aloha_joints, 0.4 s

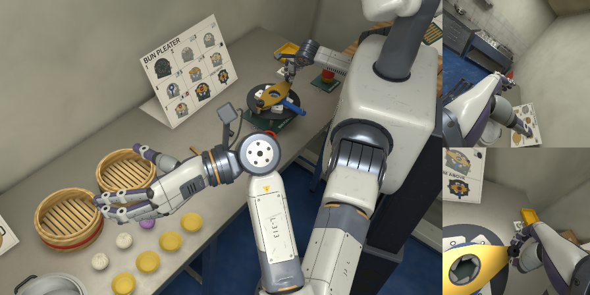R joints -28 36 25 112 10 -75 62, 335 -565 136, 0 0 -100, 44 -90 0, 24, tips 15 26 124, 25 64 126, 5 65 125, -10 43 56, -22 42 51. L joints -2 74 46 140 36 -96 135, 439 475 666, 97 -4 -22, -3 -100 4, 96, tips 15 12 123, 21 -106 124, 4 -106 125, -13 -107 122, -28 -104 102. Torso joints 888. Base. Camera 158 839 1220, 20 -64 -74, -94 -35 4
[-0.031, 1.291, 0.799, 2.443, 0.624, -1.674, 2.351, 1.00, 0.015, 0.012, 0.123, 0.021, -0.106, 0.124, 0.004, -0.106, 0.125, -0.013, -0.107, 0.122, -0.028, -0.104, 0.102, -0.496, 0.636, 0.438, 1.952, 0.183, -1.311, 1.075, 0.25, 0.015, 0.026, 0.124, 0.025, 0.064, 0.126, 0.005, 0.065, 0.125, -0.010, 0.043, 0.056, -0.022, 0.042, 0.051, 0.888, 0.000, 0.000, 0.000]

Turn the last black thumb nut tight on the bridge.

[-0.032, 1.291, 0.798, 2.441, 0.623, -1.672, 2.351, 1.00, 0.015, 0.012, 0.123, 0.021, -0.106, 0.124, 0.004, -0.106, 0.125, -0.013, -0.107, 0.122, -0.028, -0.104, 0.102, -0.886, 0.928, 0.540, 1.852, 0.804, -0.670, 0.397, 0.33, 0.014, 0.023, 0.124, 0.024, 0.070, 0.126, 0.005, 0.070, 0.125, -0.010, 0.042, 0.057, -0.021, 0.041, 0.052, 0.888, 0.000, 0.000, 0.000]
